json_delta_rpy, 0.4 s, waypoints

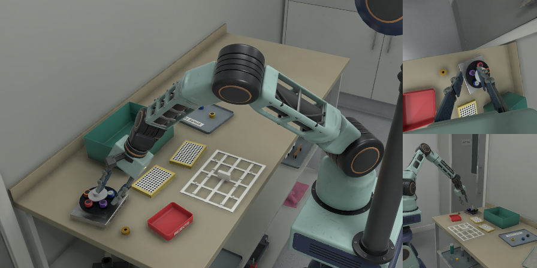R 616 204 124, 46 20 -87, 88 5 48, 42. Base. Camera -130 913 1035, 43 -69 -59, -86 -51 -3

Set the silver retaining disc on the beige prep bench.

{"arm": {"position": {"x": 44.2, "y": -19.1, "z": -0.5}, "rotation": {"roll": 22.7, "pitch": 9.0, "yaw": -31.6}}, "base": {"forward": -0.2, "left": 0.0, "turn_left": 0.0}}
